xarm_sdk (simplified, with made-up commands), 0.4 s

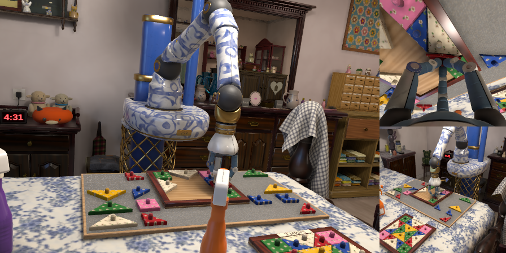R 526 51 47, 0 0 -100, 94 33 1, 4, tips 0 -11 146, 8 5 145, -9 5 145. Base. Camera 1343 -388 388, -91 36 -20, 35 93 10
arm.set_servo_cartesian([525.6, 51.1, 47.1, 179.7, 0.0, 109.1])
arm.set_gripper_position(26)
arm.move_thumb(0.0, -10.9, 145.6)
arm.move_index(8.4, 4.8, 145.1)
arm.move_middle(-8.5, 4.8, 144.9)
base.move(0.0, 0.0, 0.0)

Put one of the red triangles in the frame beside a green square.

arm.set_servo_cartesian([528.3, 55.0, 44.8, 179.6, 0.0, 109.1])
arm.set_gripper_position(0)
arm.move_thumb(0.0, -8.3, 144.4)
arm.move_index(4.2, 3.0, 142.9)
arm.move_middle(-4.2, 2.3, 142.8)
base.move(-0.1, 0.1, 0.0)
